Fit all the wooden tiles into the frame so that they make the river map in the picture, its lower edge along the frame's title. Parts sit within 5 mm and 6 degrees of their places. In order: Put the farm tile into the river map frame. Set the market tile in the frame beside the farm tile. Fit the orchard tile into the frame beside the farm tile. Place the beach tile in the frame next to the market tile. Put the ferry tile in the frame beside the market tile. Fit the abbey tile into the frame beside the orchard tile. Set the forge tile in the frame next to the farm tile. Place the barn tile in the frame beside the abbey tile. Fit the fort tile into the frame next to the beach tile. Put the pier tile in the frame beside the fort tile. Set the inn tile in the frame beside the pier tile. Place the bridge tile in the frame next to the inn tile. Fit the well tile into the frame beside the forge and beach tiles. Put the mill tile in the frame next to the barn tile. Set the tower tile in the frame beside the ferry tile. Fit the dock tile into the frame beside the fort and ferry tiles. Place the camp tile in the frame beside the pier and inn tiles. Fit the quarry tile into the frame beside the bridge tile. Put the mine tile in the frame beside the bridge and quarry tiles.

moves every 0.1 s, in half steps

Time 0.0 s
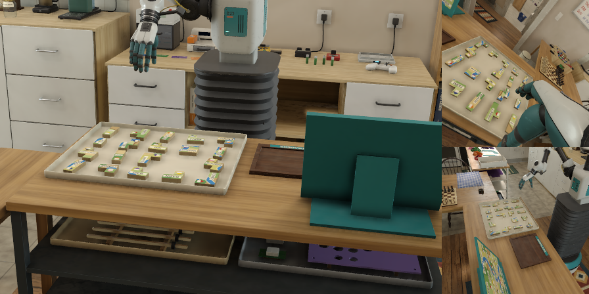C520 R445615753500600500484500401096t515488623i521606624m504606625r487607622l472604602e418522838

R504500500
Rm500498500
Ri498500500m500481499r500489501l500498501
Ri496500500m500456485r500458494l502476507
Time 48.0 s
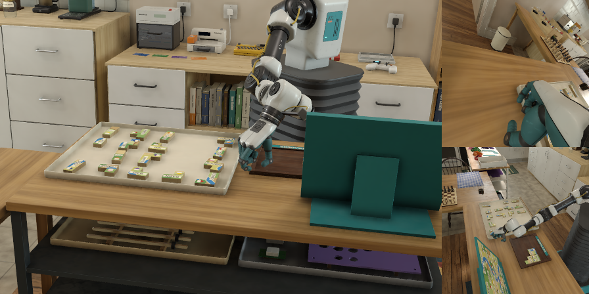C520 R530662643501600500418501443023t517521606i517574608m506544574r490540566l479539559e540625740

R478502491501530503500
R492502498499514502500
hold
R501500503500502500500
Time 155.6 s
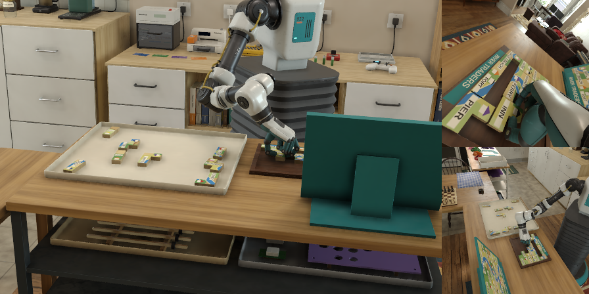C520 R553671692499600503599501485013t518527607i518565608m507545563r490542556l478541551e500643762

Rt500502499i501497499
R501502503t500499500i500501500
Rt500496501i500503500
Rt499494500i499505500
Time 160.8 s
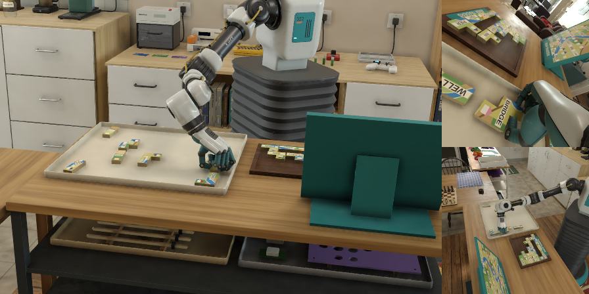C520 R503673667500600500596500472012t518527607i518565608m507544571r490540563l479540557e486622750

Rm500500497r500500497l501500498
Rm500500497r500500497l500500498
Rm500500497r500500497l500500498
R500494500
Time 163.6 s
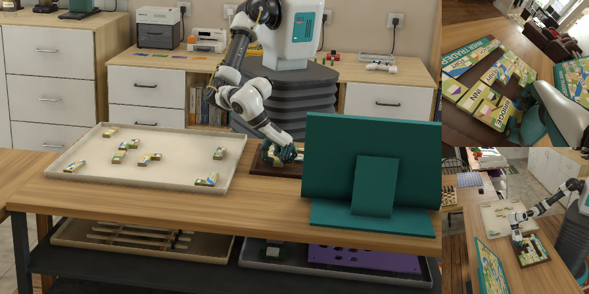C520 R550671677501600500599499484013t518527607i518565609m507545563r490543556l478542551e506639753

R503512504
R503508506t500507497i501491496
R503504506t500502499i500497499
R504504505t500499500i500501500
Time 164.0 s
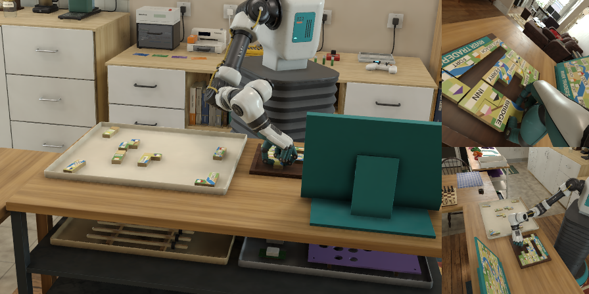C520 R550672678501600500599499484013t518527607i518565609m507545563r490543556l478542551e506640754

Rt500496501i500503500
Rt499494500i500505500
hold
Rt500499499i500503499m500499503r500498502l500499502
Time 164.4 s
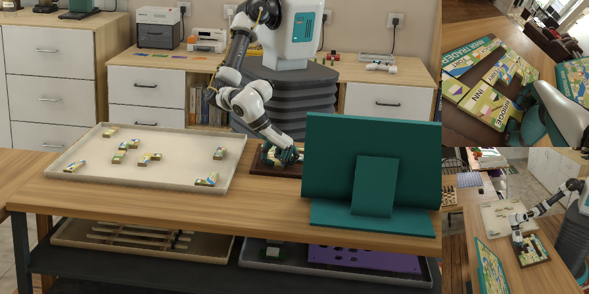C520 R550672678501600500599499484021t517521607i518570609m507545563r490543556l478542551e507640754

Rt500501499i499501499m500499506r500499504l500499503
R501494503r500498507l501498506
R501484503t500501500m500500506l500500504
R497470501500502500500m499500506r500500504l500500502
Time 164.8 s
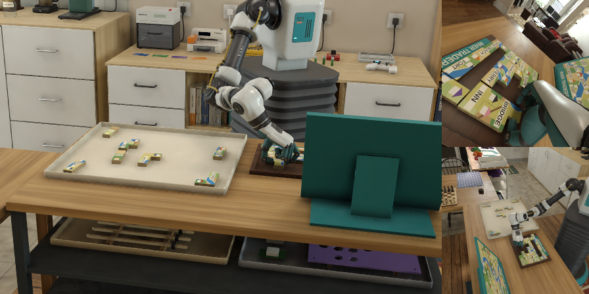C520 R550670678501600500599499484019t517523607i517571608m507544570r490541563l478540556e506639754

R489458499500508500500r500500502l500500502
R475456496500524500500t499498500i500503500r500500502
R457464491500542500500m500500501
R441476488500556500500r500500502l500500501
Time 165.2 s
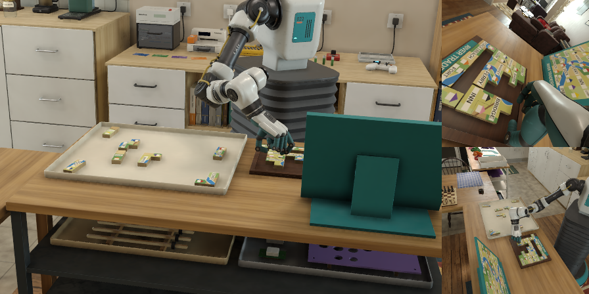C520 R544662676501600500593499464022t516521607i517573608m506544574r490541565l478540558e498636755

R435490487500562500500r500499501l500500501
R433498486498566499500r500499501
R432502487498566499500
R431502489500566500500
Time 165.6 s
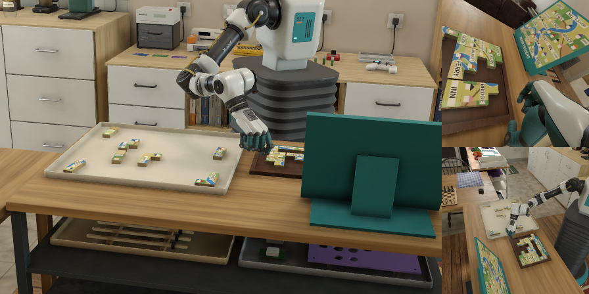C520 R530661673501600499568499426023t516521607i517574608m506544574r490540566l478540559e483631762

R431502489500564500500l501499501
R433500490500564500500
R430500491499566502500
R429500493499566502500
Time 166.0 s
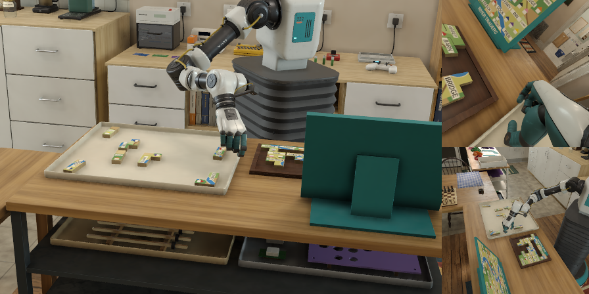C520 R515661671500600499528499404023t516521607i517574608m506544574r490540566l479539560e474625767

R429502495500566500500
R429502495502566501500
R428502496502568501500
R428502496500566500500
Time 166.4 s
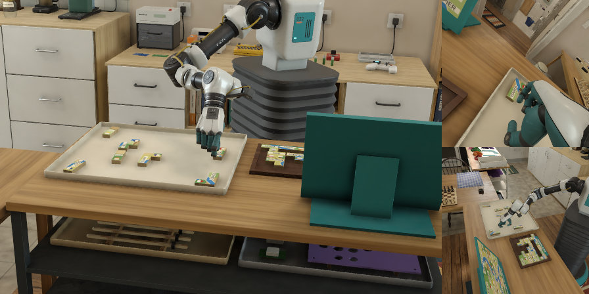C520 R501661670500600499482499402023t516521607i517574608m506544574r490540566l479539560e471622768

R427502498499566502500
R427500498499566502500
R427500498502566501500
R426502500502566501500
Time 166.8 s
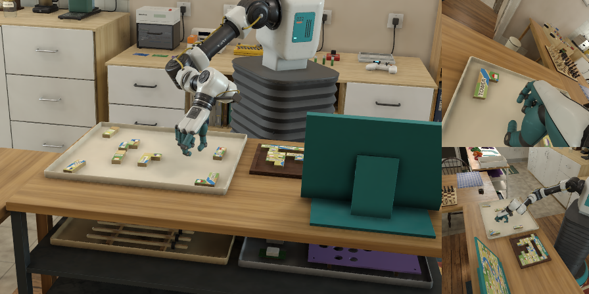C520 R485661669500600499440499420023t516521607i517574608m506544574r490540566l479539560e473624767

R425502502502566501500
R426502504502566501500
R424500503500566500500
R423502505500566500500
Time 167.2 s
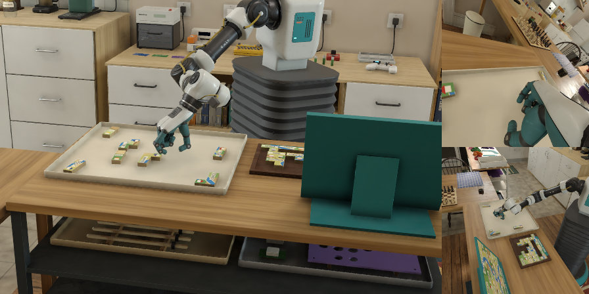C520 R469661670500600500410500456023t516521607i517574608m506544574r490540566l479539560e478626762

R425502506502566501500
R427500507501564503500
R431502507501560503500
R444502507500548500500
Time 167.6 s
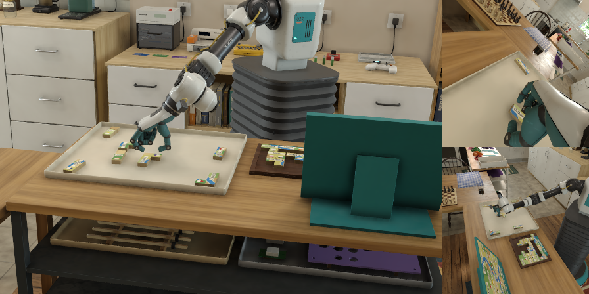C520 R454661671500600500400500498023t516521607i517574608m506544574r490540566l479539560e485625754

R468502506500530500500
R487500504500514500500
hold
hold
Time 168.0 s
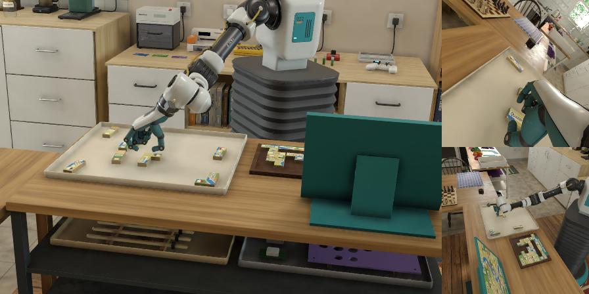C520 R451662672500600500400500508023t516521607i517574608m506544574r490540566l479539560e488624750

hold
B501503499
B502511498
B504522495
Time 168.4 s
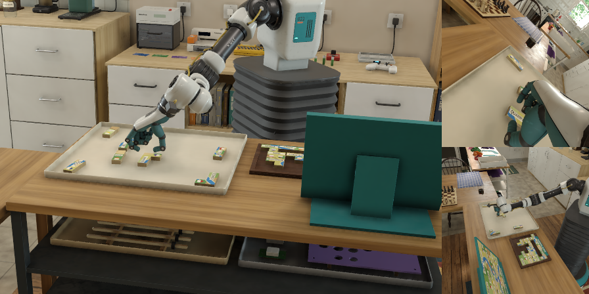C520 R453662673500600500400500508023t516521607i517574608m506544574r490540566l479539560e489624751

B507533492
B509543490
B511552488
R502500501 B512558486
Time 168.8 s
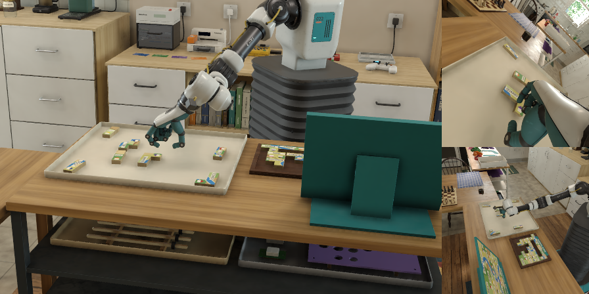C520 R468662681500600500401500511023t516521607i517574608m506544574r490540566l479539560e505624758

B513562485
B513563485
B513564485
B513561485
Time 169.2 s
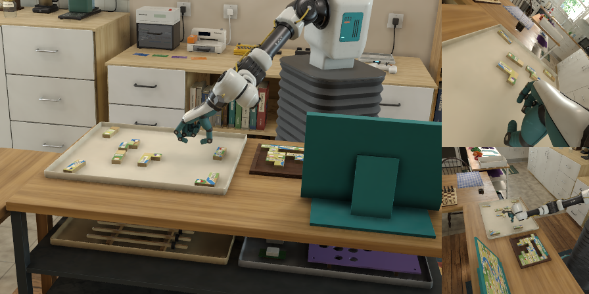C520 R489661693500600500401500516023t516521607i517574608m506544574r490540566l479539560e529624767

B512555487
B510549488
B508540490
B506531493
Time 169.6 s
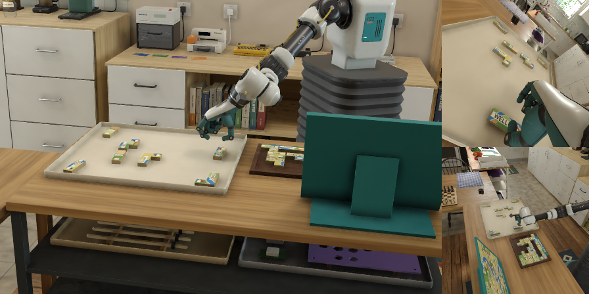C520 R504661700500600500402500519023t516521607i517574608m506544574r490540566l479539560e548624773

B504520496
hold
hold
hold
